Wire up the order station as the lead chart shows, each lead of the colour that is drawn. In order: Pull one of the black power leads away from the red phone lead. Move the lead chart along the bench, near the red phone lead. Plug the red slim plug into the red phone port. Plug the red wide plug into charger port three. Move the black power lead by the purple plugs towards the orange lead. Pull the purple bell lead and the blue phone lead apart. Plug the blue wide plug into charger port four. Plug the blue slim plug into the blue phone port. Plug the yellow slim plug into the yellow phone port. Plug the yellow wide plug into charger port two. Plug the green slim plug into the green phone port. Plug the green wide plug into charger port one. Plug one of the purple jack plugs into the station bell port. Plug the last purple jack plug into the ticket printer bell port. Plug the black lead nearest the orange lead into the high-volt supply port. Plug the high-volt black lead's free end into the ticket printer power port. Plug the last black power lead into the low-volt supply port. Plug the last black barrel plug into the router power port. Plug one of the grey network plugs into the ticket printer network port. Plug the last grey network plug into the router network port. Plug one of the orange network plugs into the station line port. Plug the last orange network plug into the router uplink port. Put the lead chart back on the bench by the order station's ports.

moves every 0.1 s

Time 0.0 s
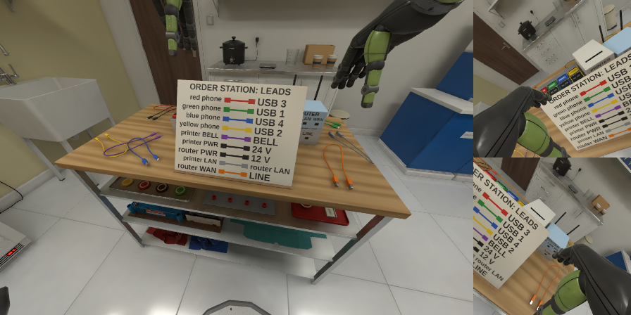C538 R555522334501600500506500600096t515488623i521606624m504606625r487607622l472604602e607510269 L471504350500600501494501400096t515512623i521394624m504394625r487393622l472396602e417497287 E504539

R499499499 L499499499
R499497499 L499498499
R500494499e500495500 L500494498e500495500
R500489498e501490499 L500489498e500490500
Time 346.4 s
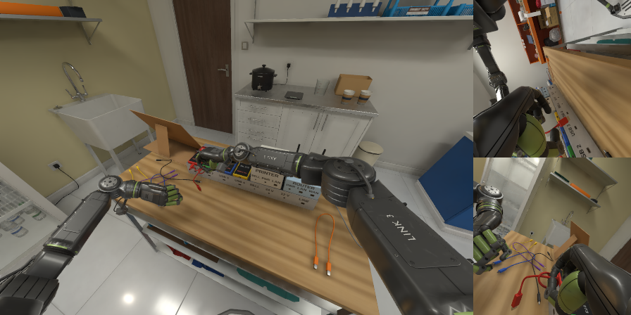C538 R462612372456589508424458550000t519540605i520549606m507545562r490543556l478542551e558562309 L439627354557544569423500563016t517475607i517431608m506457574r490459566l479461559e390604263 E504539

hold
R501499498
hold
hold
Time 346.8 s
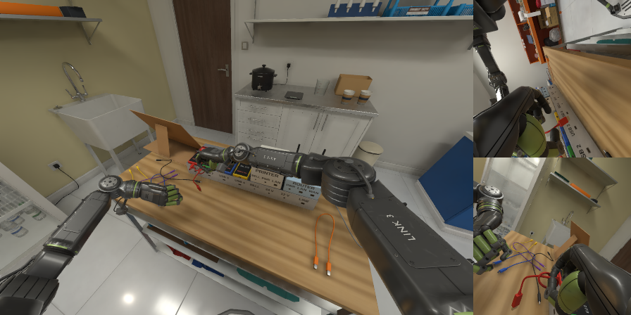C538 R462613371456589508424458550000t519540605i520549606m507545562r490543556l478542551e558562309 L439627354557544569423500563016t517475607i517431608m506457574r490459566l479461559e390604263 E504539

hold
hold
R501497497500499502500 L501498499501501500500
R501495497500497505500 L501497500501502499500
R501494496500496507500 L502497500501502498500
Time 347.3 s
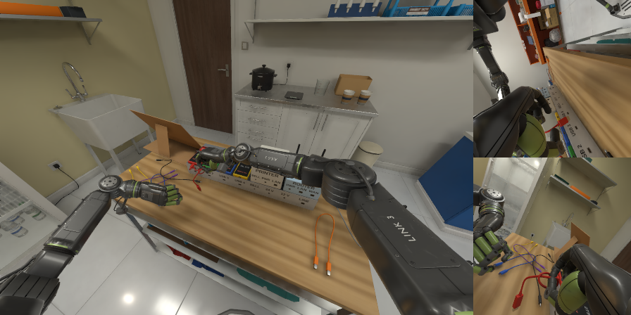C538 R462612371453588507425455548000t519540605i520549606m507545562r490543556l478542551e559564309 L439626354558543569424500564016t517475607i517431608m506457574r490459566l479461559e390604264 E504539

R501493496499496508500 L502497501500502498500
R501492496499496510500 L501497501500502498500
R501491496500495511500 L501497500501503498500
R500491495500495511500 L501498500501503498500
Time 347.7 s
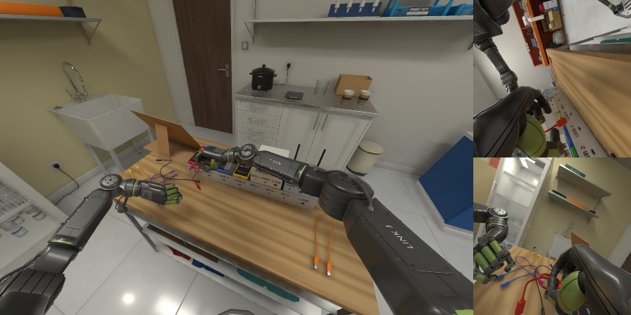C538 R461609369441581503428446544000t519540605i520549606m507545562r490543556l478542551e560573307 L439626354562541567426502567016t517475607i517431608m506457574r490459566l479461559e391604266 E504539

R500491495499495511500 L502497501501503498500
R500492495499495510500 L502496501500503498500
R500493496500496508500 L501496501500504498500
R500495496500497506500 L501497501501503498500
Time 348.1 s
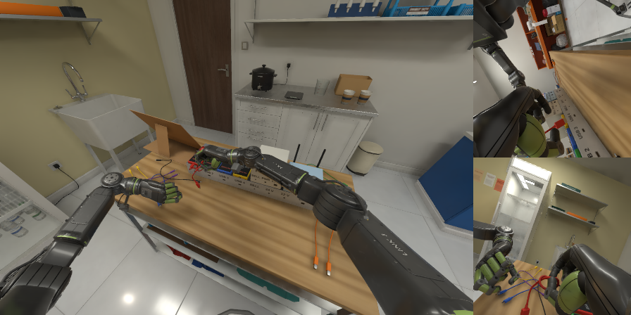C538 R460605368430571498434436540000t519540605i520549606m507545562r490543556l478542551e558580305 L439625355567538564430504571016t517475607i517431608m506457574r490459566l479461559e393604269 E504539

R501496497500498505500 L502498501501502498500
L501497500500502498500
L501497500500502499500
hold
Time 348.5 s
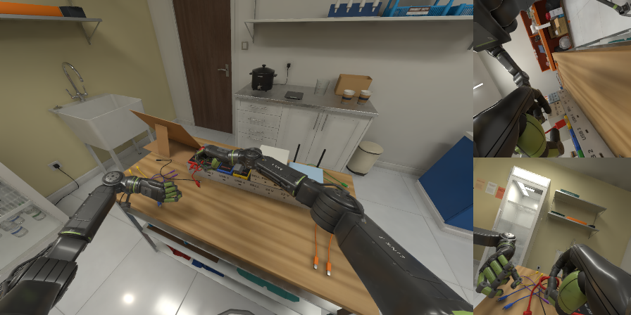C538 R460605367427568496436434538000t519540605i520549606m507545562r490543556l478542551e557582304 L440624356570536562432506573016t517475607i517431608m506457574r490459566l479461559e394604272 E504539

L501498500501501499500
R501498498
hold
hold
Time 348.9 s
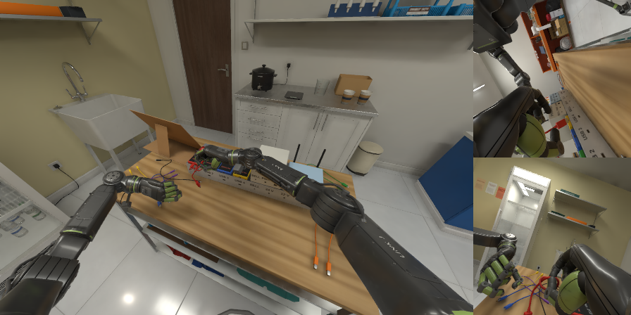C538 R460605367427568496436434538000t519540605i520549606m507545562r490543556l478542551e558582304 L440624356571535562433506574016t517475607i517431608m506457574r490459566l479461559e395603272 E504539

R500498498499499498500 L502500498
R499498498498499495500 L503501498501500500500
R499497497498499492500 L503501498502500499500
R499497496498498491500 L503500498502500499500
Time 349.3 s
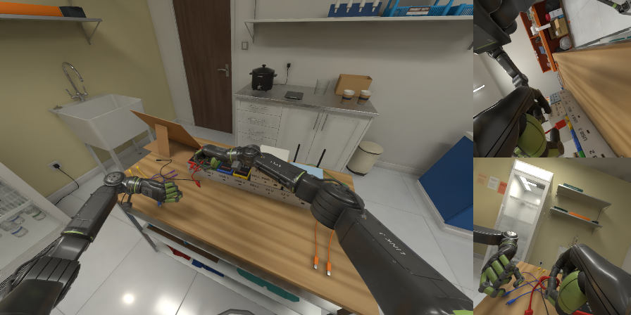C538 R459605367432573494431439539000t519540605i520549606m507545562r490543556l478542551e557578305 L440625356571534562433505574016t517475607i517431608m506457574r490459566l479461559e395604272 E504539

R498497496497497490500 L504500497502500500500
R497498495496497489500 L504500497502500500500
R497497495496498488500 L503501498503500499500
R498497496497498488500 L503502498503500499500
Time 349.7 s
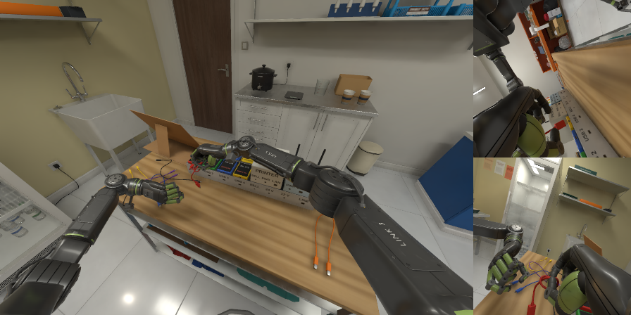C538 R459605366445583487421453539000t519540605i520549606m507545562r490543556l478542551e553569308 L442625356571531563433503574016t517475607i517431608m506457574r490459566l479461559e396605271 E504539

R497497496497497488500 L504502497503500499500
R497498495497497488500 L504501497
R497498495497497488500 L503501498502500500500
R498498496497497489500 L503500498502500500500
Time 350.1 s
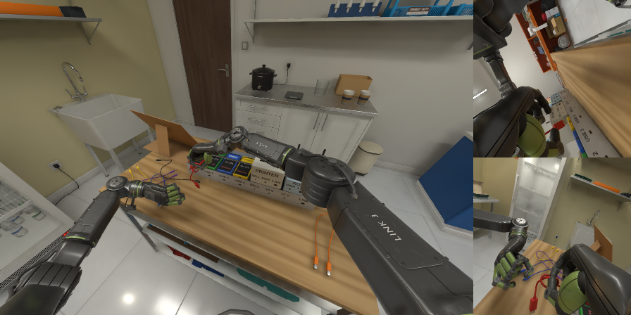C538 R458605364461590481412470538000t519540605i520549606m507545562r490543556l478542551e545561308 L443626355572528564433502574016t517475607i517431608m506457574r490459566l479461559e396607270 E504539

R498498496497498490500 L503500498502500499500
R499498495497498491500 L503500498
R500498496498499493500 L503500498501500500500
R500499496499499495500 L503499498502499500500
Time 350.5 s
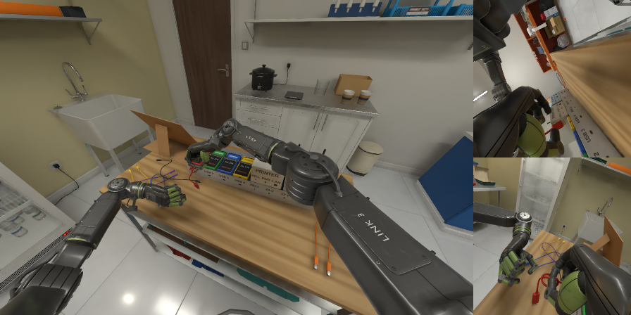C538 R458605364474594476408484536000t519540605i520549606m507545562r490543556l478542551e536557307 L444627355572526565433501574016t517475607i517431608m506457574r490459566l479461559e397607269 E504539

hold
hold
R502498498500500500500
hold
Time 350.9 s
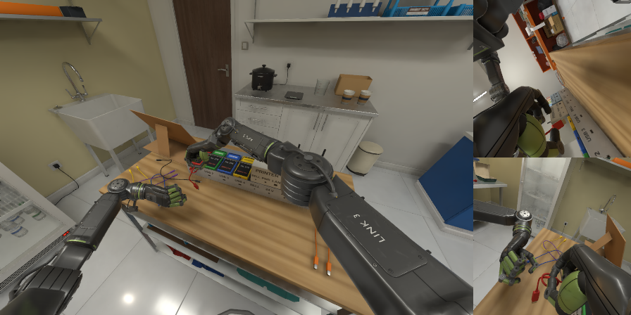C538 R457604364477594476408486536000t519540605i520549606m507545562r490543556l478542551e533557306 L444627355571525566432500574016t517475607i517431608m506457574r490459566l479461559e397608268 E504539

R501499497
hold
hold
hold
hold
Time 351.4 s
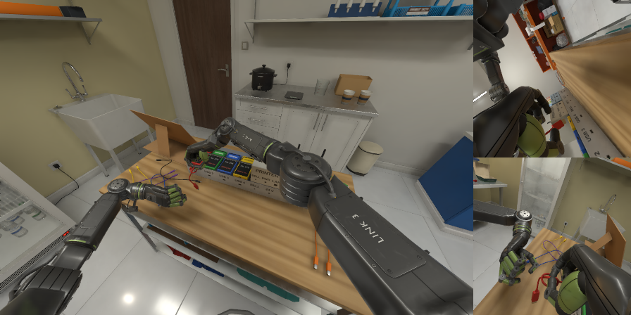C538 R457605364477594476408486536000t519540605i520549606m507545562r490543556l478542551e533557306 L444627355571525566432500574016t517475607i517431608m506457574r490459566l479461559e397608268 E504539

R502498497
R503498496
hold
hold
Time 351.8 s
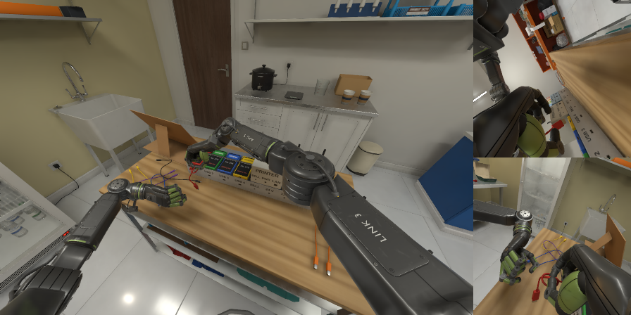C538 R458605363477594476408486536000t519540605i520549606m507545562r490543556l478542551e534557307 L444627355571525566432500574016t517475607i517431608m506457574r490459566l479461559e397608268 E504539

hold
hold
L501499498 B500501500
R502498496 L502499497 B501502499
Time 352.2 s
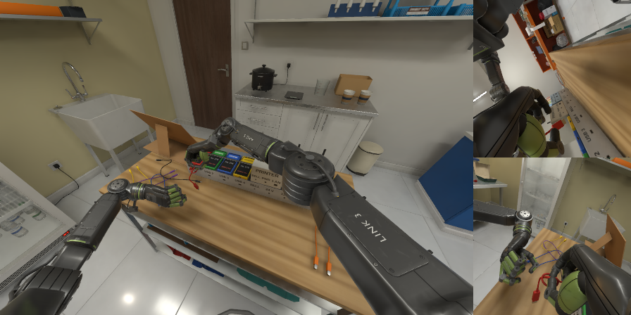C538 R457604363476594476408486536000t519540605i520549606m507545562r490543556l478542551e534557307 L444627354571525566432500574016t517475607i517431608m506457574r490459566l479461559e397608268 E504539

R503498495 L502499496 B501504497
R504499495500499500500 L503499496 B501505496
R504499494 L504498495500499500500 B502507496
R504498493500499500500 L504498494 B503508495
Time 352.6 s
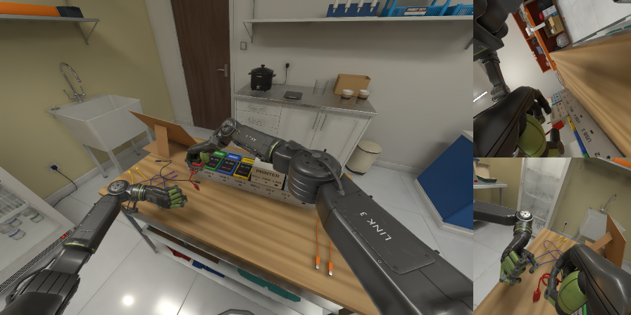C538 R458604362477594475407486535000t519540605i520549606m507545562r490543556l478542551e537556308 L445627353571525566432500573016t517475607i517431608m506457574r490459566l479461559e397609266 E504539

R505498494500499500500 L504499493500499500500 B503509494
R505499493500498500500 L506499493500499500500 B503510493
R506498491 L507498491500498500500 B503512493
R507498491500498500500 L506498491e496501491 B504513492
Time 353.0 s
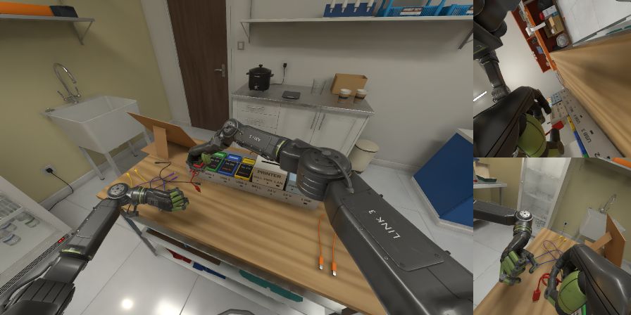C538 R460604359478594475407486533000t519540605i520549606m507545562r490543556l478542551e542556308 L447627350569525568430500571016t517475607i517431608m506457574r490459566l479461559e396610262 E504539

R506498491 L506499490500498500500e496500491 B504513491
R506499491500498501500e512503500 L507499491 B504514490
R508499491e511503502 L508499490501498500500 B505515490
R508499491500498500500e510501500 L508499489 B505516490
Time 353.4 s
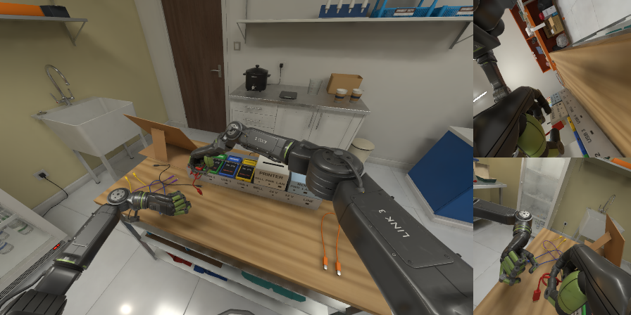C538 R463605356478594474406486530000t519540605i520549606m507545562r490543556l478542551e548556309 L450628347567525570428500569016t517475607i517431608m506457574r490459566l479461559e395611257 E504539

R507498491500498500500e510500500 L508499490500498500500 B505515491
R507499490500498500500 L508499490500498500500 B505516490
R508497490500498500500 L509497489500498500500 B505516490
R507498491500497500500 L508498490500498500500 B504516490
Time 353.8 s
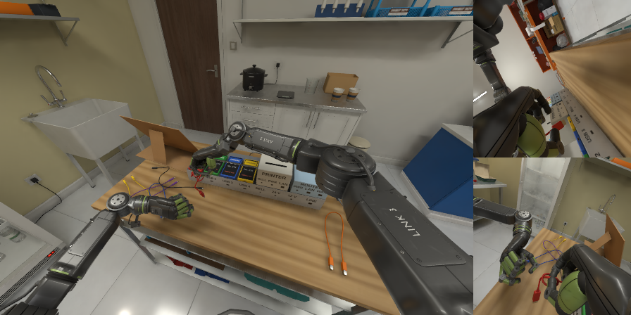C538 R466604352479594474405486527000t519540605i520549606m507545562r490543556l478542551e554555309 L453627343565525572426500567016t517475607i517431608m506457574r490459566l479461559e394612252 E504539

R507498491 L508499490500498500500 B504515490
R508498491500498500500 L508499490 B505515490
R508499491500498500500 L508499491500498500500 B505514490
R507499492500498500500 L508499492 B504513491
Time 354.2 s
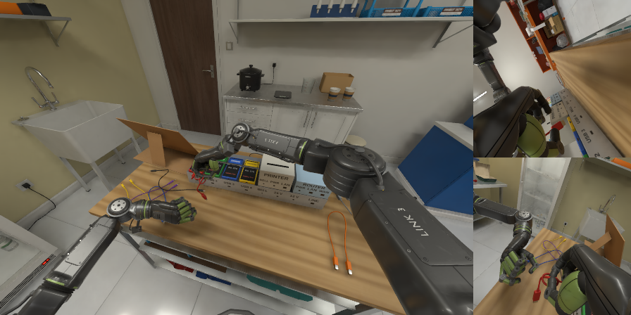C538 R468604349480594473404486525000t519540605i520549606m507545562r490543556l478542551e558555309 L456627339563526574424500565016t517475607i517431608m506457574r490459566l479461559e394612248 E504539

R507499493500498500500 L508499492501499500500 B504513492
R507498493 L507498491501499500500 B504512492
R505499493500498500500 L506499492500498500500 B503511493
R505499494 L506499494 B503510494
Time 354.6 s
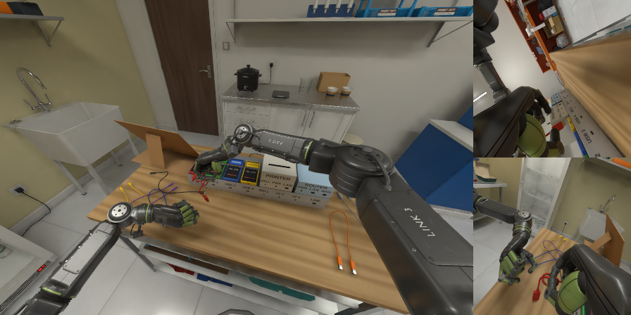C538 R471604347480594473403486522000t519540605i520549606m507545562r490543556l478542551e561554309 L458627336561525575422500563016t517475607i517431608m506457574r490459566l479461559e394613245 E504539

R505498494500499500500 L505498494500499500500 B503509495
R504498495500499500500 L504499495 B502507495
R504499496 L504499496500499500500 B501505496
B501504497
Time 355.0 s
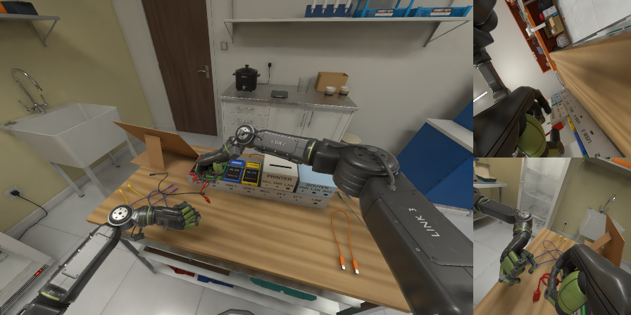C538 R472604345481594472403486521000t519540605i520549606m507545562r490543556l478542551e563554309 L460627335560525576422500562016t517475607i517431608m506457574r490459566l479461559e394613243 E504539

R503499497 L503498497 B501503498
hold
R501499499
hold
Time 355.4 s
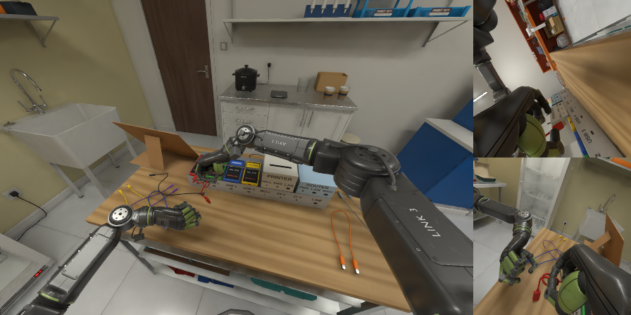C538 R472604345481594472403486521000t519540605i520549606m507545562r490543556l478542551e563554309 L460627335560525576422500562016t517475607i517431608m506457574r490459566l479461559e393613243 E504539

hold
L501500501500503499500
L501501504500506497500
L501501508500510496500
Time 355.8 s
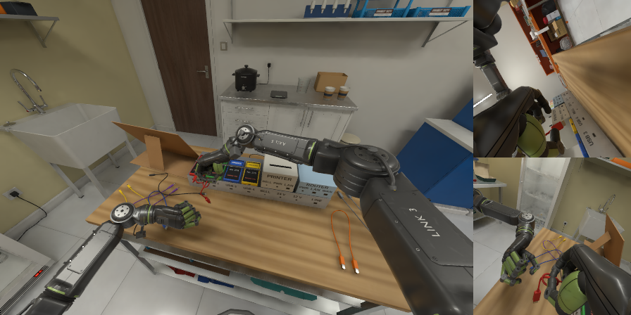C538 R472604345481594472403486521000t519540605i520549606m507545562r490543556l478542551e563554309 L460627336566523572426502567016t517475607i517431608m506457574r490459566l479461559e394614246 E504539

L501501510499512495500
L502502511499514494500
L502502511500515494500
L502501510500514494500
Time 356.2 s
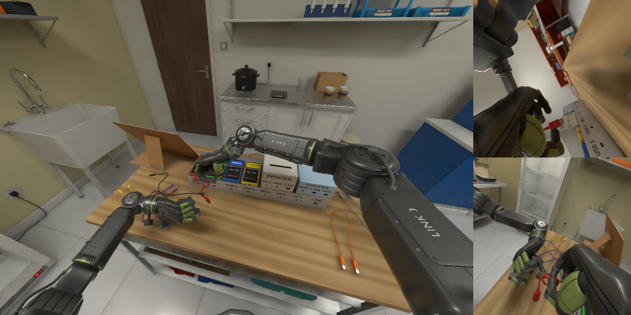C538 R472604345481594472403486521000t519540605i520549606m507545562r490543556l478542551e563554309 L461628340581517556442509581016t517475607i517431608m506457574r490459566l479461559e400615259 E504539

L501501509499511495500
L501501507500508497500e517499525
L502500504500506498500e518503517
Le513503510
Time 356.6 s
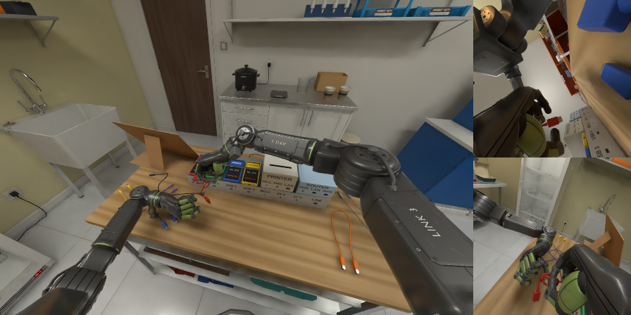C538 R472604345481594472403486521000t519540605i520549606m507545562r490543556l478542551e563554309 L462629343588513546453512587016t517475607i517431608m506457574r490459566l479461559e407614270 E504539

hold
hold
hold
L507495498500500501500
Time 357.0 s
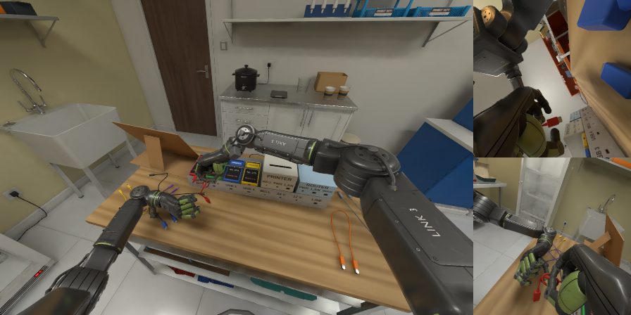C538 R472604345481594472403486521000t519540605i520549606m507545562r490543556l478542551e563554309 L462629343588513546453512587016t517475607i517431608m506457574r490459566l479461559e408615270 E504539

L514492497499500502500
L517491497499499503500
L516491499
L513493501500500501500
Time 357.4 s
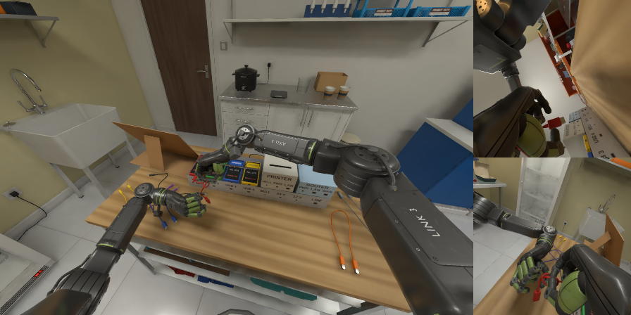C538 R472604345481594472403486521000t519540605i520549606m507545562r490543556l478542551e563554309 L468626343587516546452511587016t517475607i517431608m506457574r490459566l479461559e409616269 E504539

L511494503
L510495504
L509496504
hold
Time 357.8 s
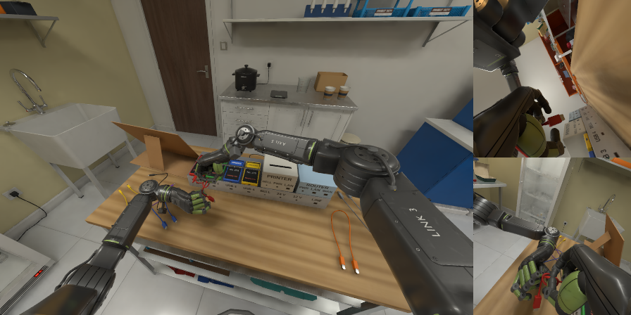C538 R472604345481594472403486521000t519540605i520549606m507545562r490543556l478542551e563554309 L472624345587516546452511587016t517475607i517431608m506457574r490459566l479461559e411616271 E504539

L503498499r500501500
hold
L501499499
hold
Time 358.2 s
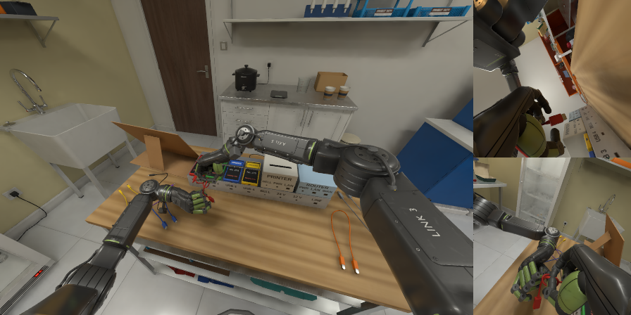C538 R472604345481594472403486521000t519540605i520549606m507545562r490543556l478542551e563554309 L472624345587516546452511587016t517475607i517431608m506457574r490460566l479461559e411616272 E504539

hold
hold
hold
L501499498502499500500
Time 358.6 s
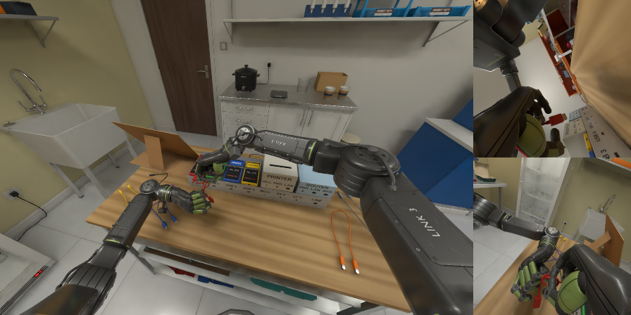C538 R472604345481594472403486521000t519540605i520549606m507545562r490543556l478542551e563554309 L472624345587516546452511587016t517475607i517431608m506457574r490460566l479461559e411616272 E504539

L501499498504499499500
L501499498505499498500
L501499498507498498500
L501498498507498498500
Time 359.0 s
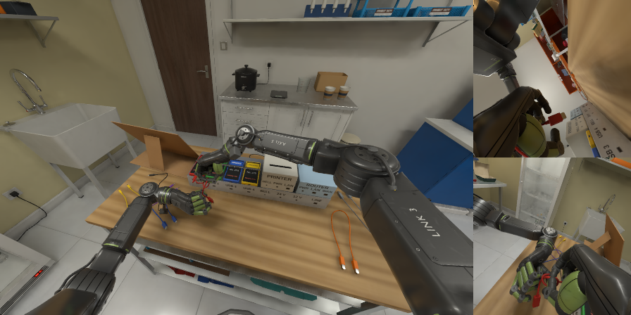C538 R472604345481594472403486521000t519540605i520549606m507545562r490543556l478542551e563554309 L472624345586510549450505586016t517475607i517431608m506457574r490460566l479461559e411617270 E504539

L501498498507498498500e509507496
L501499498505499499500e516509497
L501499499503499499500e517508499
L501499499502500500500e511504501
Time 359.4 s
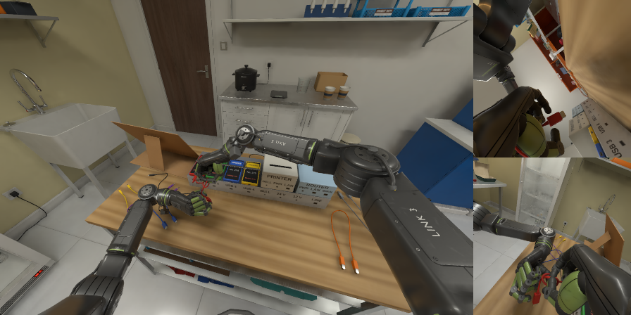C538 R472604345481594472403486521000t519540605i520549606m507545562r490543556l478542551e563554309 L472624344586505551449500586016t517475607i517431608m506457574r490460566l479461559e416620268 E504539

hold
L501499499500500500500
hold
hold
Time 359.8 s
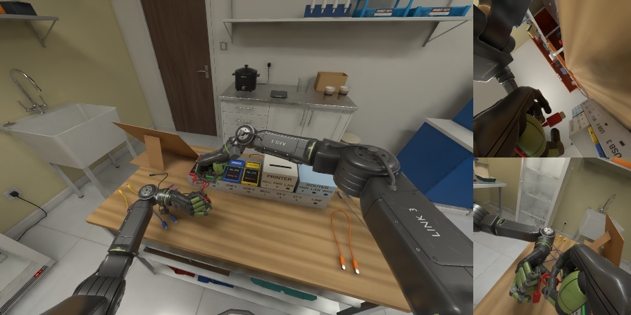C538 R472604345481594472403486521000t519540605i520549606m507545562r490543556l478542551e563554309 L472624344586505551449500586016t517475607i517431608m506457574r490460566l479461559e417621268 E504539

L502497500501500498500e515504502
L503497500502499497500e528508503
L504499499
hold
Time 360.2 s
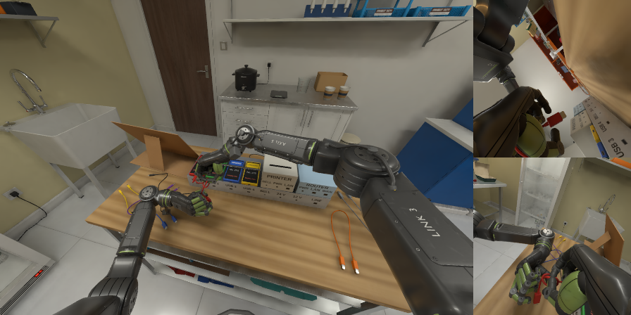C538 R472604345481594472403486521000t519540605i520549606m507545562r490543556l478542551e562554309 L473624345586502552448500586016t517475607i517431608m506457574r490460566l479461559e424623268 E504539

hold
hold
hold
Lt500495500i500505500
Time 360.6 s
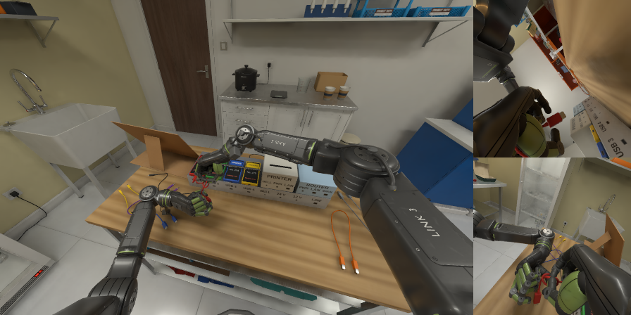C538 R472604345481594472403486521000t519540605i520549606m507545562r490543556l478542551e563554309 L473624345585502552448500585016t517475607i517431608m506457574r490460566l479461559e425623268 E504539

hold
Li500505500
Li501505500
Lt500499500i500505500
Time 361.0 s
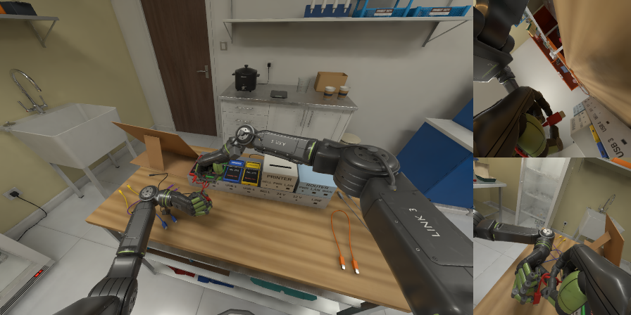C538 R472604345481594472403486521000t519540605i520549606m507545562r490543556l478542551e563554309 L473624345585502552448500585008t517470607i518438608m506457574r490460566l479461559e424623268 E504539

Lt500498500i500505500
Lt500497500i500505500
Lt500499499i500502499
Lt501496498i501505498m500500498r500499498l500500499
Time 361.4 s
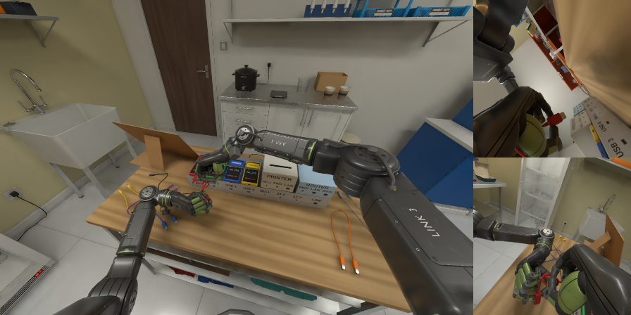C538 R472604345481594472403486521000t519540605i520549606m507545562r490543556l478542551e563554309 L473624345585502552448500585006t517470607i518441608m507457574r490460566l479461559e424623268 E504539

Lt501493497i501507496m500500497r500500497l501500497
Lt501492497i502508496m500500497r500500497
Lm500500497r500500497l501499497
Lm500500497r500500497l501500497
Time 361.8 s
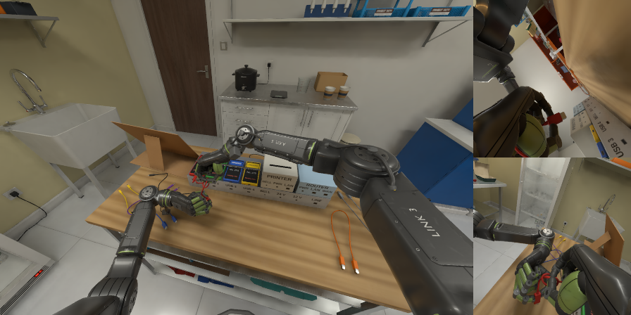C538 R472604345481594472403486521000t519540605i520549606m507545562r490543556l478542551e563554309 L473624345585502552448500585003t517467606i519441608m507457570r490460562l479461556e424623268 E504539

Li501508496m500500497r500500497
Lm500500497r500500497l500500498
hold
Rt501512493i502490492m500500502r500499502l500499501 Lm500500497r500499497l500499498
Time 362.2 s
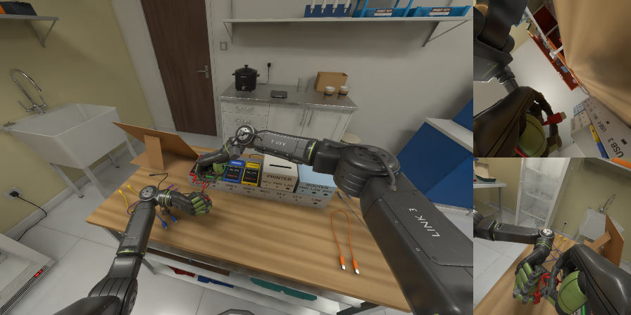C538 R472604345481594472403486521000t519540605i520549606m507545562r490543556l478542551e563554309 L473624345585502552448500585003t518467606i519441608m507457567r491460559l479461553e424623268 E504539

Rt499498499i499506499m500499507r500499504l501499503
Rt499488501i498517501m499499510r500497507l501498507
Rt499486502i497518502m499499509r500498508l500499505 Lm500499498r499499499l500499499
Rt499485503i498514502r500499505l500499503
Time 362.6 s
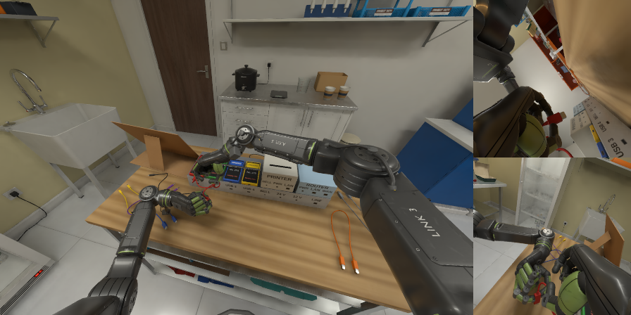C538 R472604345481594472403486521011t517529606i517566607m506543573r490540564l479540557e563554309 L473624345585502552448500585003t518467606i519441608m507456564r490459557l479459552e424623268 E504539

Rt499494501i499504501r500500502l500500502
Rt500499499r500500501 Lm500499499r500499499l500499499
R501498499t500502499i500499500r500500501l500500502
R502491500
